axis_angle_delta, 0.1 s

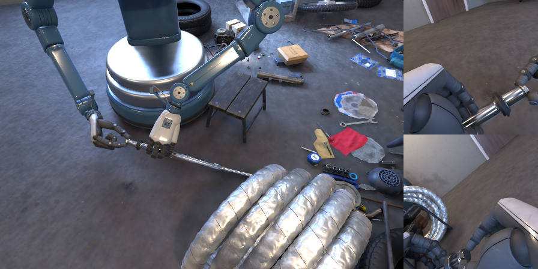R 464 -176 162, 37 89 -27, 92 -39 -2, 7, tips 21 47 177, 22 88 178, 9 61 98, -14 57 88, -30 56 79. L 506 -56 135, -6 -37 -93, -94 32 -7, 23, tips 21 -44 177, 29 -89 178, 6 -88 178, -18 -88 173, -40 -87 155. Camera 1190 78 1002, -64 8 -77, 15 99 -3

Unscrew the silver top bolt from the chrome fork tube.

right position: 0.1 0.1 -0.1; rotation: -0.30 -0.92 0.25 22.4; gripper: 0.8; thumb: 0.0 -0.1 0.0; index: 0.0 0.1 0.0; middle: 0.0 -0.1 0.5; ring: 0.0 -0.3 0.3; little: 0.1 -0.2 0.3
left position: -0.1 -0.1 0.1; rotation: -0.15 0.85 0.51 0.2; gripper: 0.8; thumb: 0.4 -2.7 -0.9; index: 0.0 1.2 -0.4; middle: 0.0 1.1 -0.5; ring: 0.0 0.3 -0.1; little: 0.0 0.0 0.0
